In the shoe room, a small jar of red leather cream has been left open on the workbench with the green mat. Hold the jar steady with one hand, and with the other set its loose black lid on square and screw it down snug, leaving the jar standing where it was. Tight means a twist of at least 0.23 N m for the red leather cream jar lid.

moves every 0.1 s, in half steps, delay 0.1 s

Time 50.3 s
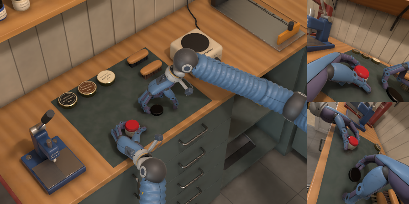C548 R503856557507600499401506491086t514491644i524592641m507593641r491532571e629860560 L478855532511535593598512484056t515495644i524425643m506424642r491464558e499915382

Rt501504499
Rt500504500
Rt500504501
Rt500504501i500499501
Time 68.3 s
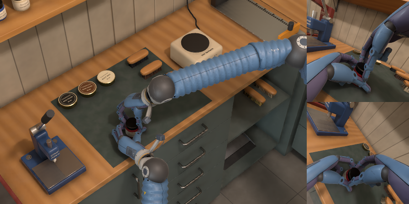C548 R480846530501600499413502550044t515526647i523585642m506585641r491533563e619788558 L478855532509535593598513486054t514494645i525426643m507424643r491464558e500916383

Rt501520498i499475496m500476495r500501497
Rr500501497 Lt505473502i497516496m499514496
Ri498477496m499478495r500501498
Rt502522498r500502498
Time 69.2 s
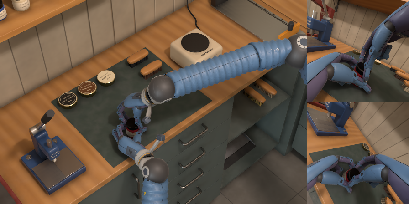C548 R480845530501600499413502550043t515524646i524582642m506582642r491536558e619788558 L478855532509535593598513486054t514495645i524427643m506425642r491464558e500916383

R495500497500552500500e458482471
R489500495501582498500 L496498503499498497500
R489500495501604498500e415478437
R489502495500614500500t503526499i498482497m500482495e408488429
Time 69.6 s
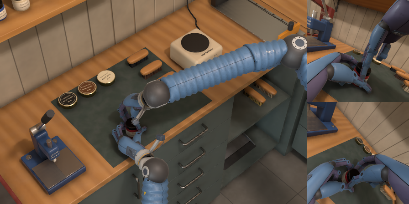C548 R479846530501600498435502576044t515521645i524580642m506580642r491536558e612784553 L478855532508535593598513486054t516494645i524427643m506425642r491464558e500916383

R490502497503616499500e404500423
R492502498503606499500e407514426 L503498504498498499500
R492502498503592499500e422536440 Lt502473501
R497504501503574499500e438544454
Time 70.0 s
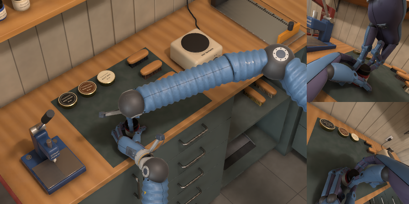C548 R476846529499600497510503599044t515520645i524579642m507579642r491536558e594782539 L478855532507535593598513487053t517494645i524426643m506425642r491464558e500917384

R499504502501560498500t504528499 L503498504501500498500
R497502501501550498500
R497502501501542498500e462518464
R500502500501532498500t506528499m499483495e471504468 Lt501474501
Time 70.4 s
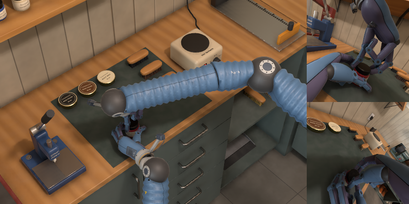C548 R475846530499600498554502584044t514520646i524578642m507579642r491536558e584788531 L478855532507535593598512488053t517493645i524425643m506424643r491464558e501917384

R502502501500522500500e479498474 L504498502e504496500
R501504498500516500500t508529498 L504498502500498500500e500504504
R502504501500514500500e484502479 Le498506508
R502496501500498500500e494506495 L502496501500500500500
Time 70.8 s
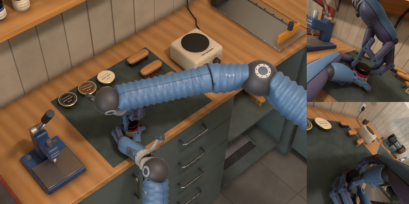C548 R474846530499600499568502574043t513520646i524578642m507579642r491536558e581787527 L478855532507535593598512488053t515492645i524425644m506424643r491464558e501916384

hold
Lt501476501i498519495m500515496
hold
hold
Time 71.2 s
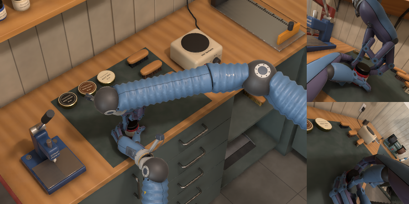C548 R474846530499600499567502575043t516519646i524578642m506578642r491536558e581787527 L478855532508535593598512487053t515492645i524424644m506423643r491464558e501915383

R503492499t504520500i498488498m499488497 Lt501484501i498514497m499511497
R504486500t501506500i499497499m500496499 Lt500495500i499504499m500503499
R504484500t500499500i500501500m500501500 Lt500501500i500499500m500499500
R504482500e494494488
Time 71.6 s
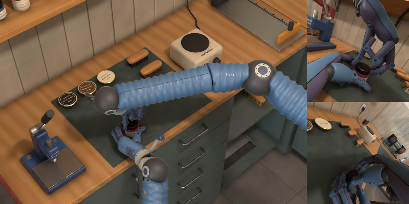C548 R474845530499600499567502574044t516519646i524578642m506578642r491536558e582787528 L478855532508535593598512487055t515493644i524423644m507422644r491464558e501915383

R503478499t499499500i500501500m500501500e493486483 Lt500500501
R503470499t500498500i500501500m500501500e493484483 Li500500499m500500499
R506450501t500494500i500503500m500503500r500499502e501472485 L502492496t500503500i500497500m500497500
R514436502t500485498i500507500m500507500r500498506e505458485 L502492492t500508498i499491499m500493499r500502504
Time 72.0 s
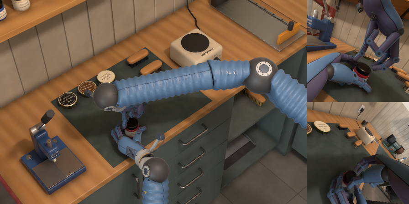C548 R474840530499600499567502574047t516517646i524580642m506580642r491536558e582783526 L478855532507535593598512488058t515495645i524422643m507421643r491464558e501916383

R528428507t499483497i500509500m500509500r500496508e518454495 L501492480t500512496i499489499m500491499r500502506
R540426510t499485497m500507500r500497508e529450505 L498486468t500513497i500490499m500491499r500502506
R549436513i500503500m500503500r500498506e536452513 L494476448t500510500i500491499m500491499r500502507
R552450512i500499500r500500504e537458516 L492464434t500508499m500493500r500502506
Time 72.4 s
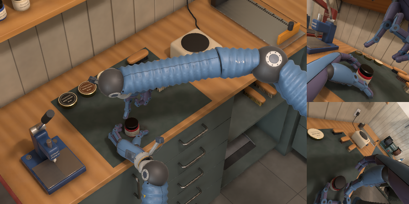C548 R480826532499600499567502574075t515499643i524589642m506589642r491532567e587771526 L477853527507535593599512488083t515508642i524410643m507410642r491466564e500916380

R546468511i500498500m500498500e535462510 L491458431i500496500r500502505
R536478508i500498500e524464501 L492456438
R522488506m500497500r500500501e511482496 L494462453
Re498498495 L496470467
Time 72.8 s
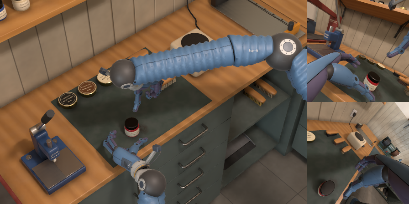C548 R488820534499600499567502574075t515497642i524587642m506588642r491532570e596760529 L474845513507535594599512488094t515514641i524404642m507405642r491469570e495912369

Rm500499500 L501484485
hold
hold
hold
L503494499
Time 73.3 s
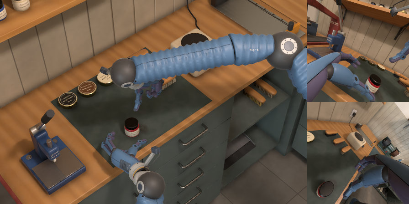C548 R489820534499600499567502574074t515497642i524587642m506586642r491532570e596759529 L474843510507535593599512488094t515514641i524404642m507405642r491469570e493910367

hold
hold
hold
hold
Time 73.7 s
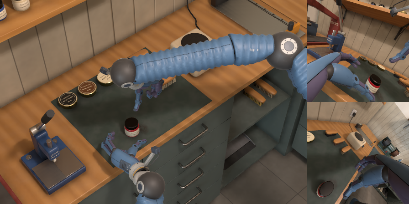C548 R489820534499600499567502574074t515497642i524587642m506586642r491532570e596759529 L474842510507535593599512488094t515514641i524404642m507405642r491469570e493910367

hold
hold
hold
hold
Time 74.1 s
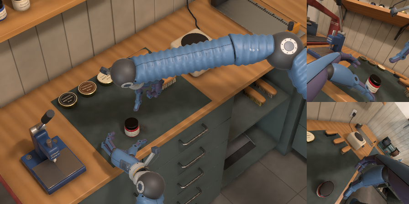C548 R489820534499600499567502574074t515497642i524587642m506586642r491532570e596759529 L474842510507535593599512488094t515514641i524404642m507405642r491469570e493910367

done
